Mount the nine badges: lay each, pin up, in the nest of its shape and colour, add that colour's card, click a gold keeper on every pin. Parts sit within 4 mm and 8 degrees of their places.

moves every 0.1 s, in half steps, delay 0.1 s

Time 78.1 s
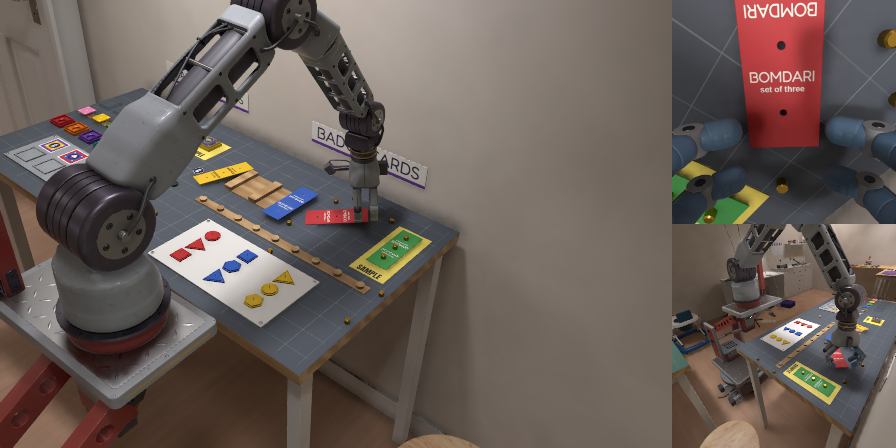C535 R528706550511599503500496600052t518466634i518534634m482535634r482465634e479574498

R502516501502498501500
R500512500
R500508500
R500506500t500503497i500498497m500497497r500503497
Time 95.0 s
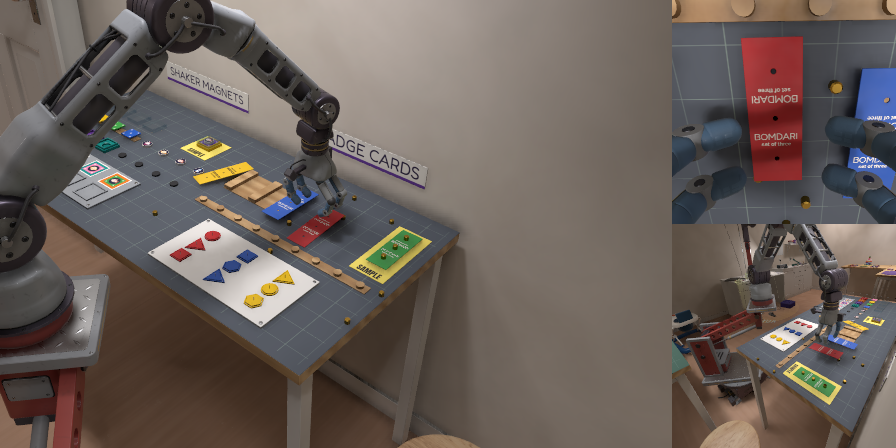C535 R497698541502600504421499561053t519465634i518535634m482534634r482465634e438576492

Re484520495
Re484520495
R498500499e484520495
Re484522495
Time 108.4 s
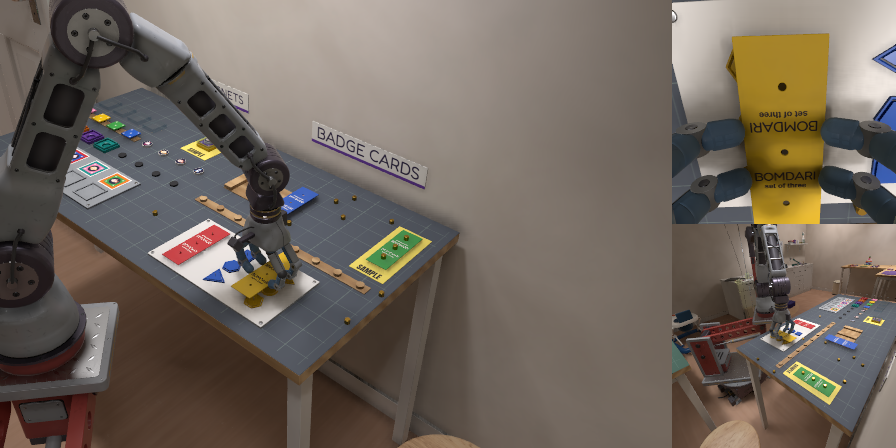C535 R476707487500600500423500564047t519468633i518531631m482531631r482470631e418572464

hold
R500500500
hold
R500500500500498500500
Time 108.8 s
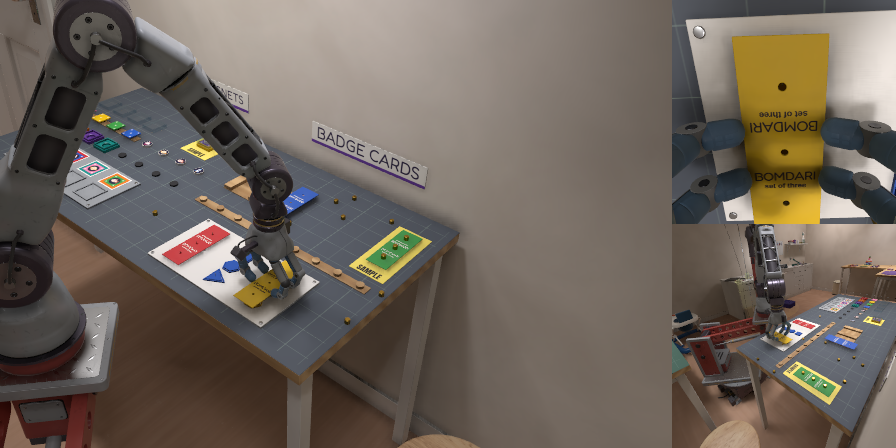C535 R477708483499600500422500563047t519468633i518531631m482531631r482470631e419572463

R502502501
R502506501
R502510501502500501500
R500512500
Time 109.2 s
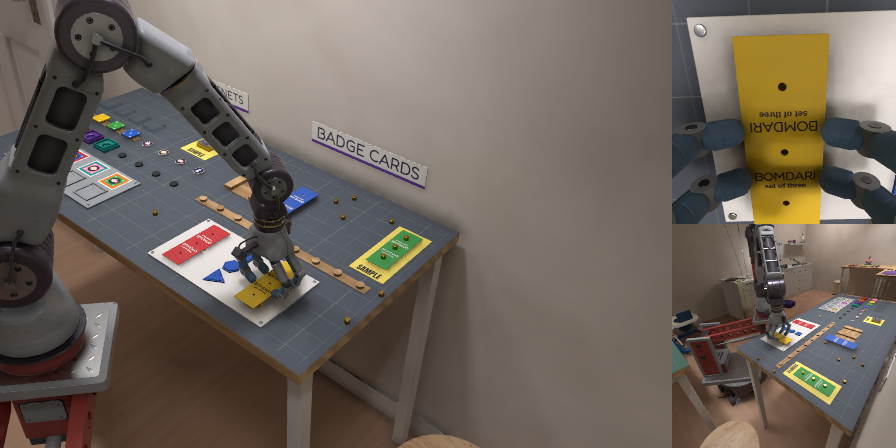C535 R477708483499600500422500562047t519468633i518531631m482531631r482470631e420573463

R500512500
R498510499t500501500i500497499m500497499r500504499
R500506500i500499500m500499500r500501500
R500504500t500500501i500501500m500500501r500499500
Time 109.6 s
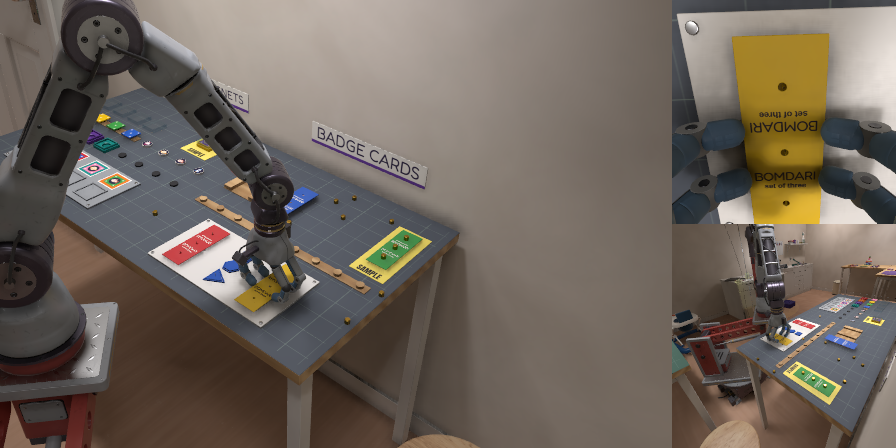C535 R477710483499600500422499562047t519468633i518531631m482531631r482470631e421574464

Rt500499501m500501501
Rt500498502i500502500m500502502r500498500
Rt500498503i500502502m500502503r500498501
Rt500498503i500503503m500503504r500497503
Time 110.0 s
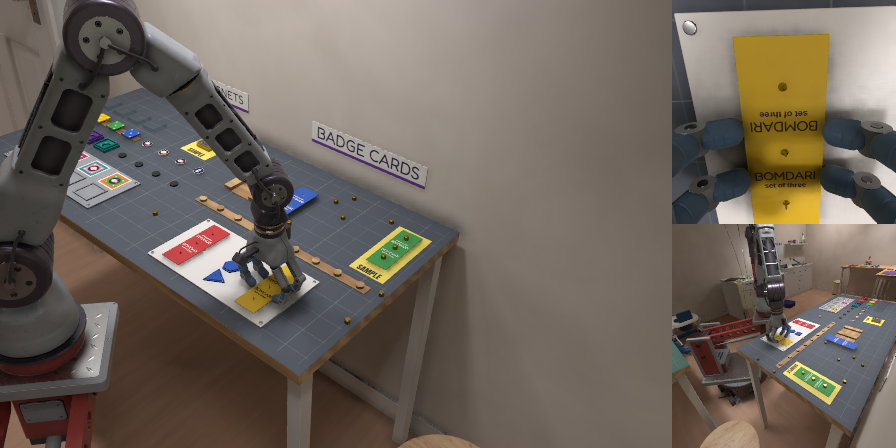C535 R477711483499600500422499562050t519466635i518533632m482533633r482468631e422574464

R500498500t500499501i500501501m500501501r500499501
R500490500
R500482504m500499499
R502474520t500500498i500501501r500499501
R502472542
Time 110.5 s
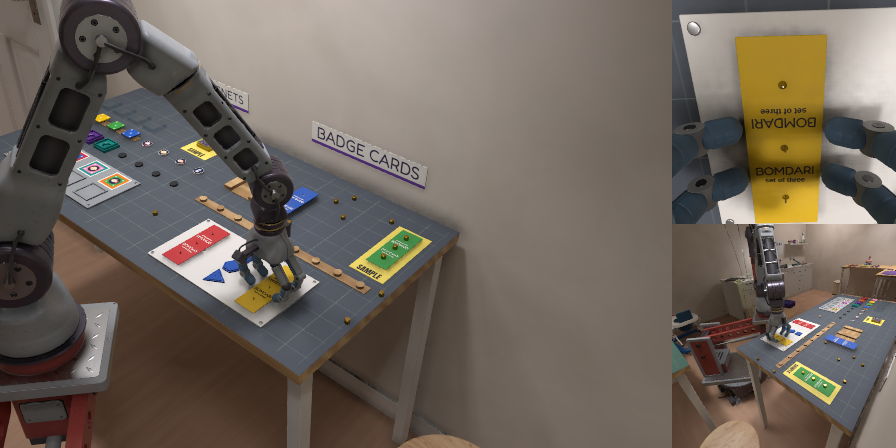C535 R477709483499600500422499562052t519465636i518534633m482534634r482467632e420573464

R507478573m500501500r500499502
R506486596
R508494609
R508498611
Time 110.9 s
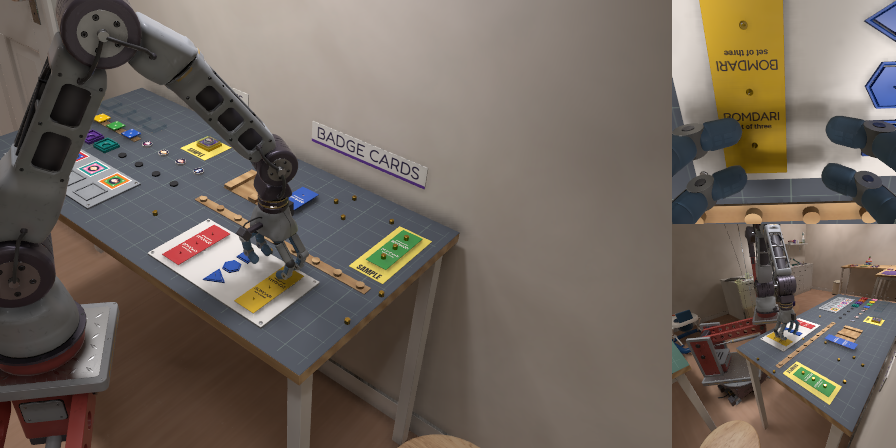C535 R478704497499600500422499562053t519466634i518535634m482534634r482466634e419573469

R510502612
R508502611
R508500611
R508500611
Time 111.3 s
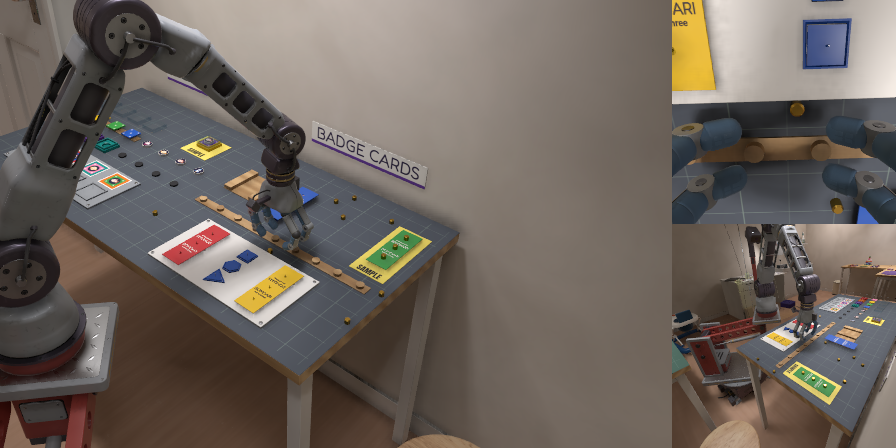C535 R480704521499600500422499563053t519466634i518535634m482535634r482466634e422578481

R510502612
R509504610
R508506604
R505508593
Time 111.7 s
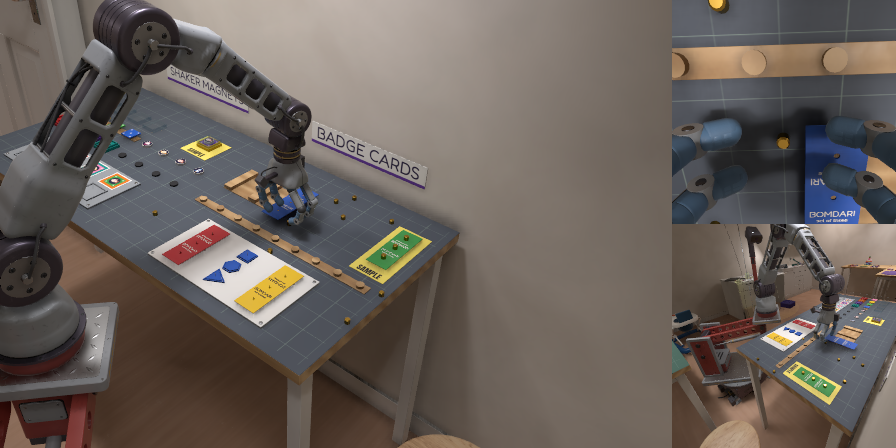C535 R481705544499600500422499562053t519466634i518535634m482535634r482466634e425586493

R507510573501498498500
R506512551
R502508527
hold
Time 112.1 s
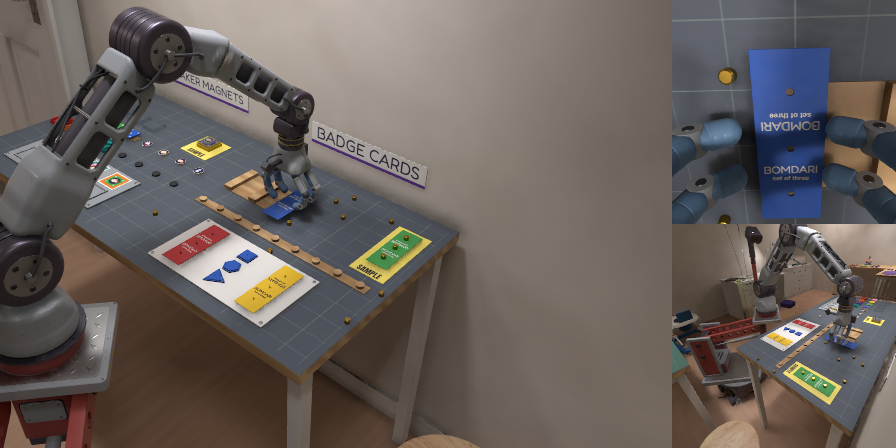C535 R483707560500600500421500562053t519466634i518535634m482535634r482466634e427593502

hold
hold
R501506498
R501512498
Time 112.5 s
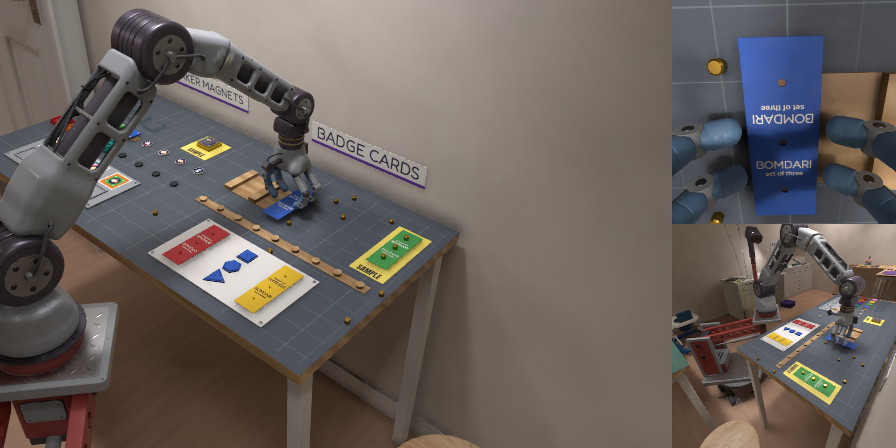C535 R483707561500600500421500562053t519466634i518535634m482535634r482466634e427594503

R501514498
R500512500500502500500
R500508500
R500506500t500502498i500498498m500499498r500501498
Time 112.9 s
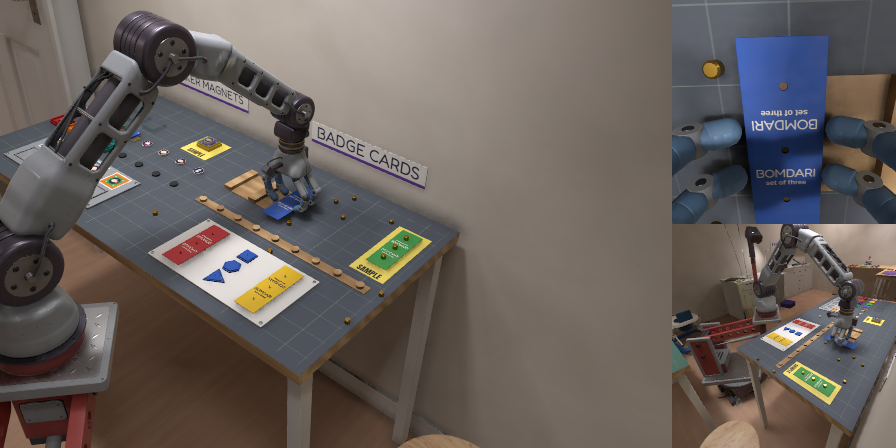C535 R483710561500600500422500563053t519466634i518535634m482535634r482466634e428595504

R500504500t500505496i500494496m500495496r500505496
R500504500t500505497i500495497
Ri500495499m500496498r500504498
Rt500497503i500499500m500499500r500501500
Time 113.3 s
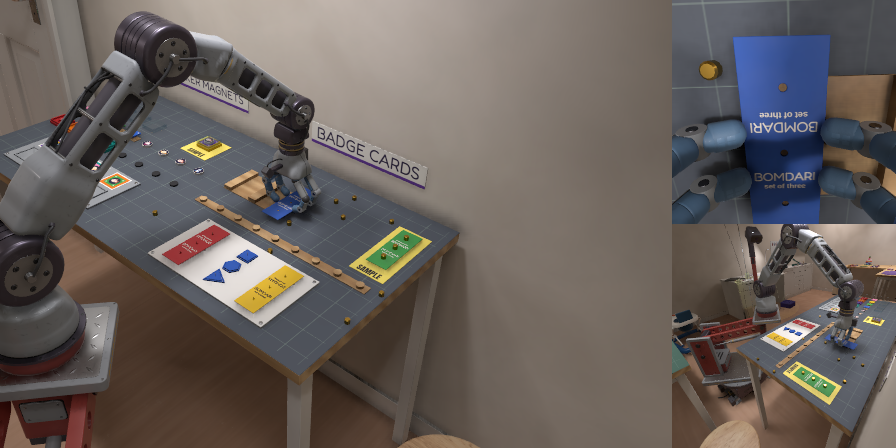C535 R483711561500600500422500563046t519469631i518531631m482531631r482469631e428595504

Rt500499502i500496499m500496499r500504499
Rt500501501i500495498m500495498r500505498
R500500500
R500492500
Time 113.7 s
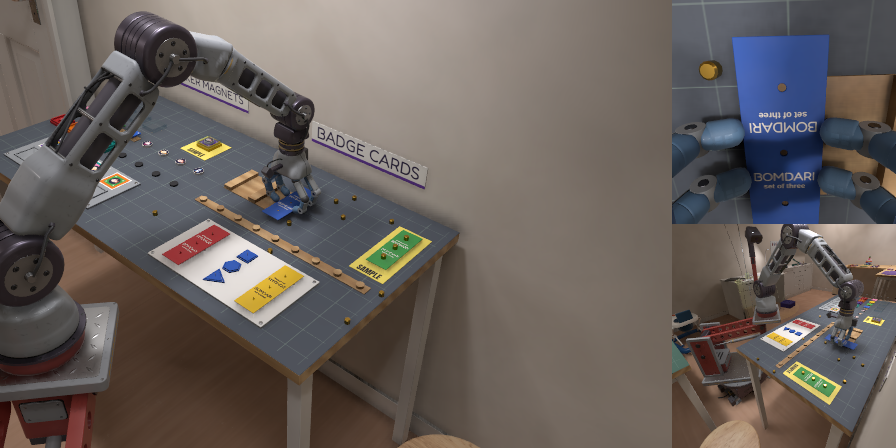C535 R483711561500600500422500563047t519468633i518531631m482531631r482469631e428595504

R498482496
R491476480i500496499m500496499
R482476458
R470480432
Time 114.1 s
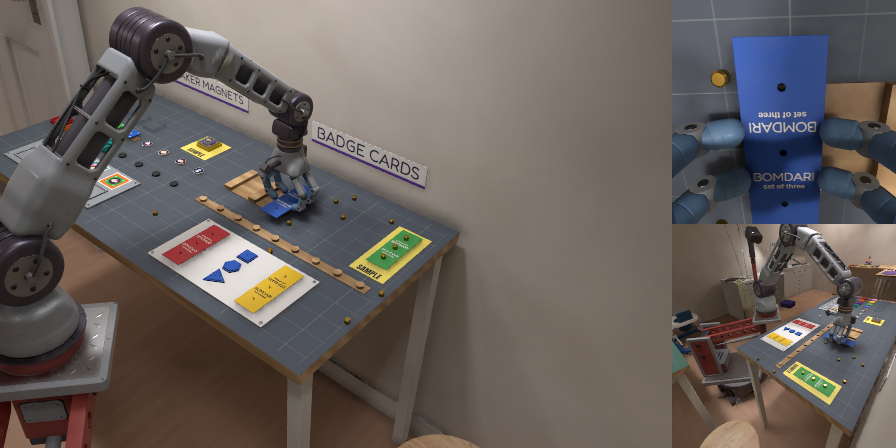C535 R481707558500600500422500562047t519468633i518530631m482530631r482469631e427593502

R461488412
R456494401t500502499
R452498399
R453500398
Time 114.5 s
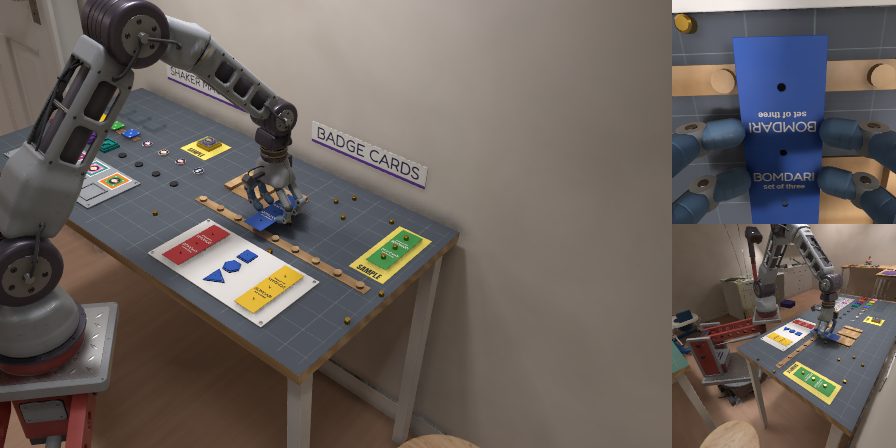C535 R473705540500600500422500563046t519468633i518530631m482530631r482469631e421582491

R455500399499498502500
R455500399
R454502400
R457506407
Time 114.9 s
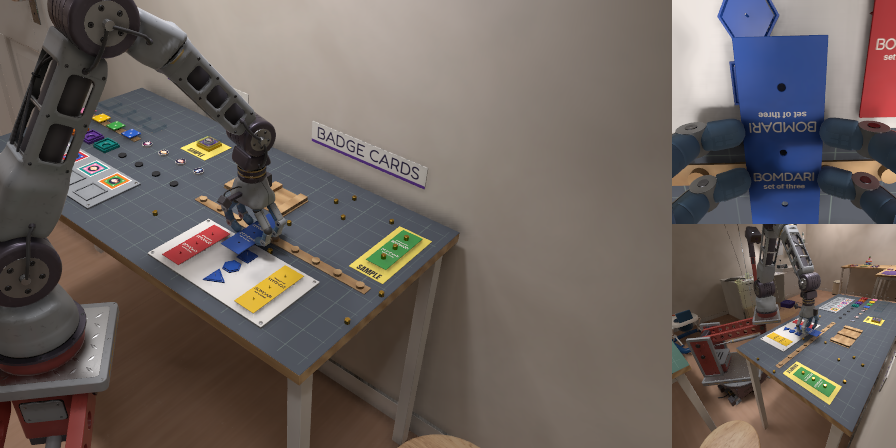C535 R463705518499600501421499562046t519468632i518530631m482530631r482469631e413574479

R461510415
R470512432
R478512453
R489508476
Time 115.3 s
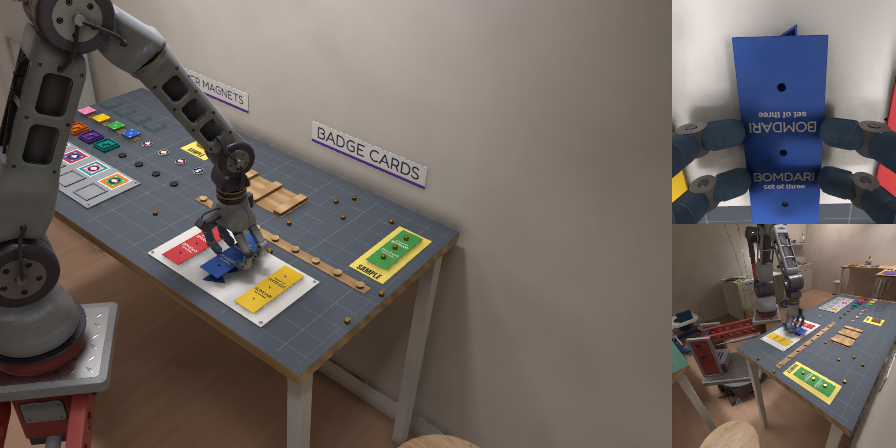C535 R456707502499600501421499562046t519468632i518530631m482530631r482469631e408569470

hold
R501500498498500499500
hold
hold
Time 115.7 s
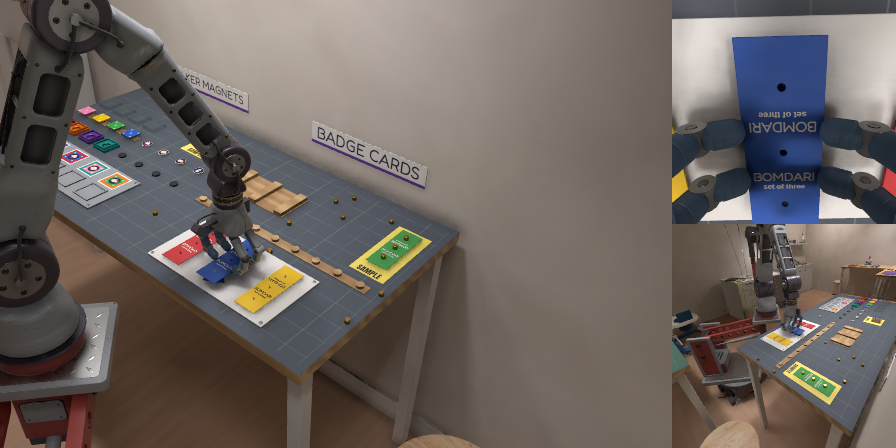C535 R455707500500600500421500562046t519468632i518530631m482530631r482469631e408569469

R501502503497500501500
R499506502496500500500
R499512502
R500514500
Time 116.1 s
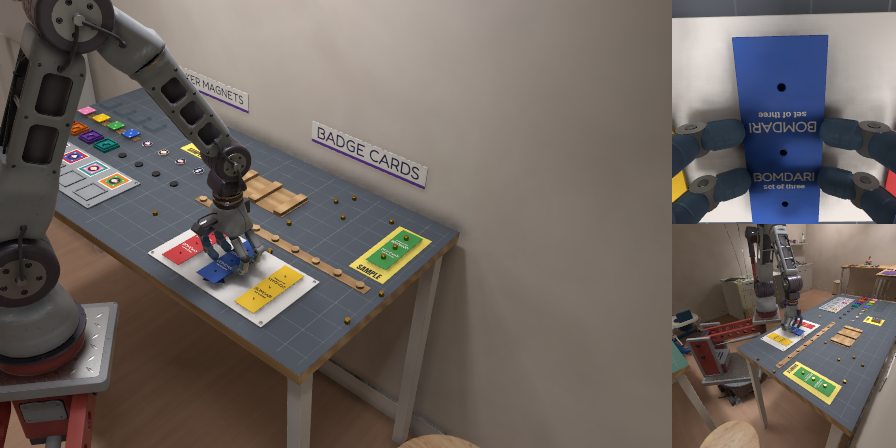C535 R455708500500600498421501562046t519468632i518530631m482530631r482469631e408569470

R500512500
R500508500i500497499m500497500r500504499
Rt500501500i500499500m500499500r500501500
R500504500t500500501i500501500m500501500r500499500
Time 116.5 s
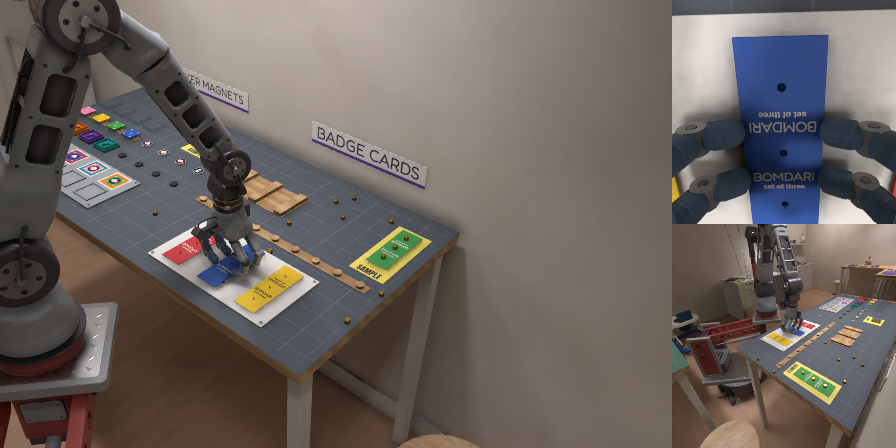C535 R455711500500600498421501562046t519468632i518531631m482531631r482469631e410570471

Rt500499501
Ri500502500m500502500r500498501
Rt500498502i500503502m500503502r500497503
Rt500497504i500504505m500504505r500496505
